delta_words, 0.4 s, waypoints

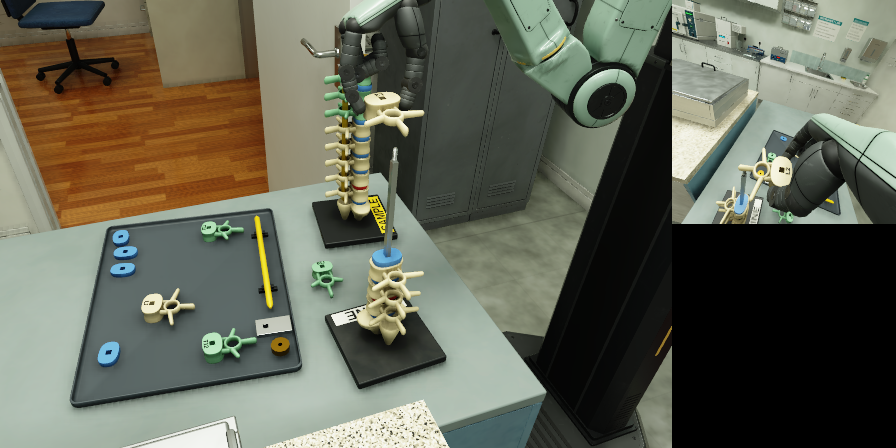R 61 295 660, 6 94 -34, -99 0 -17, 26, tips 20 25 149, 20 87 150, 8 54 76, -14 52 67. Base. Camera 686, 0 60 80, 100 0 0

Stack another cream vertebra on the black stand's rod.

R left 12 down 1 near 19 cw 2 close 15t501514498i502486498m500500500r500500500 B500500500
